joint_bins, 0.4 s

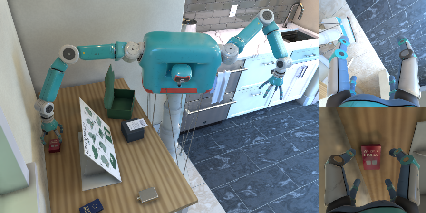R joints 43 93 -101 71 130 -39 -86, 257 -711 881, 1 1 -100, 60 80 1, 98, tips 0 -56 123, 56 0 123, 0 56 123, -55 0 123. L joints 60 146 -110 123 106 -48 -79, 70 612 1048, -1 -1 -100, -57 82 -1, 126, tips 0 73 123, 73 0 123, 0 -73 123, -73 0 123. Torso joints 570. Base. Camera 1239 -287 1870, -78 13 -62, 10 99 7

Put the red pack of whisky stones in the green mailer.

126 126 128 126 130 129 127 198 128 128 128 128 128 128 128 128 128 128 128 128 123 129 129 128 131 131 127 255 128 128 128 128 128 128 128 128 128 128 128 128 128 128 128 128
